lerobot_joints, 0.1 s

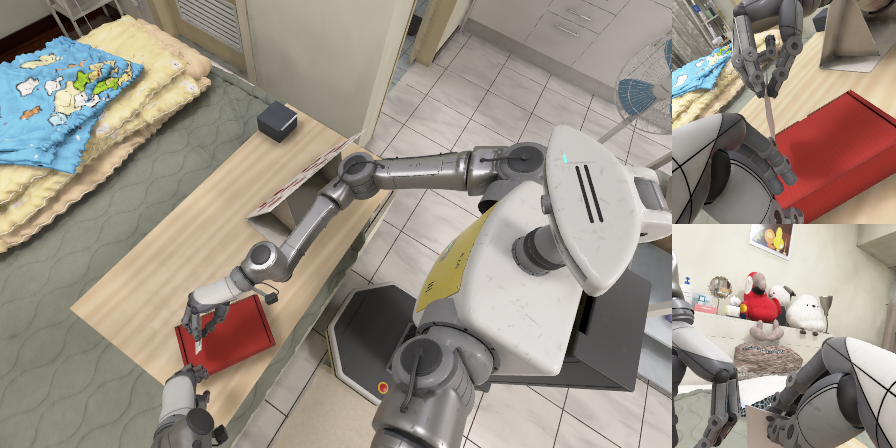R joints 64 0 -83 74 -10 -17 105, 513 407 331, -7 69 -72, 61 60 52, 0, tips 17 42 134, 26 55 135, 7 54 135, -11 46 60. L joints 42 107 -76 120 120 -18 -31, 440 496 269, -6 -10 -99, -85 53 0, 22, tips 15 -32 134, 25 -70 135, 6 -70 135, -12 -70 131. Torso joints 774. Base. Camera 271 349 1140, 15 -41 -90, -83 -54 11
{"right_j1.pos": 63.9, "right_j2.pos": -0.5, "right_j3.pos": -82.5, "right_j4.pos": 73.8, "right_j5.pos": -10.4, "right_j6.pos": -17.3, "right_j7.pos": 105.1, "right_grip.pos": 0, "right_thumb_x.pos": 17.2, "right_thumb_y.pos": 42.3, "right_thumb_z.pos": 133.6, "right_index_x.pos": 25.9, "right_index_y.pos": 54.6, "right_index_z.pos": 135.5, "right_middle_x.pos": 7.0, "right_middle_y.pos": 53.7, "right_middle_z.pos": 134.5, "right_ring_x.pos": -10.6, "right_ring_y.pos": 46.5, "right_ring_z.pos": 60.4, "left_j1.pos": 41.6, "left_j2.pos": 106.7, "left_j3.pos": -76.0, "left_j4.pos": 120.1, "left_j5.pos": 119.7, "left_j6.pos": -17.9, "left_j7.pos": -31.1, "left_grip.pos": 21, "left_thumb_x.pos": 15.5, "left_thumb_y.pos": -31.8, "left_thumb_z.pos": 134.0, "left_index_x.pos": 24.7, "left_index_y.pos": -69.8, "left_index_z.pos": 135.1, "left_middle_x.pos": 6.2, "left_middle_y.pos": -69.7, "left_middle_z.pos": 135.2, "left_ring_x.pos": -11.6, "left_ring_y.pos": -69.9, "left_ring_z.pos": 131.3, "t1.pos": 773.5, "forward.pos": 0.0, "left.pos": 0.0, "turn_left.pos": 0.0}

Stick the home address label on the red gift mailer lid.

{"right_j1.pos": 61.2, "right_j2.pos": -1.1, "right_j3.pos": -81.6, "right_j4.pos": 71.6, "right_j5.pos": -12.8, "right_j6.pos": -15.1, "right_j7.pos": 104.1, "right_grip.pos": 0, "right_thumb_x.pos": 15.7, "right_thumb_y.pos": 56.3, "right_thumb_z.pos": 128.6, "right_index_x.pos": 23.5, "right_index_y.pos": 48.3, "right_index_z.pos": 133.1, "right_middle_x.pos": 5.7, "right_middle_y.pos": 47.1, "right_middle_z.pos": 131.0, "right_ring_x.pos": -10.6, "right_ring_y.pos": 46.5, "right_ring_z.pos": 60.4, "left_j1.pos": 41.6, "left_j2.pos": 106.6, "left_j3.pos": -76.0, "left_j4.pos": 120.0, "left_j5.pos": 119.9, "left_j6.pos": -17.9, "left_j7.pos": -31.2, "left_grip.pos": 21, "left_thumb_x.pos": 16.0, "left_thumb_y.pos": -31.8, "left_thumb_z.pos": 134.0, "left_index_x.pos": 24.7, "left_index_y.pos": -69.3, "left_index_z.pos": 135.1, "left_middle_x.pos": 6.2, "left_middle_y.pos": -69.8, "left_middle_z.pos": 135.1, "left_ring_x.pos": -11.6, "left_ring_y.pos": -70.0, "left_ring_z.pos": 131.3, "t1.pos": 773.6, "forward.pos": 0.0, "left.pos": 0.1, "turn_left.pos": 0.0}
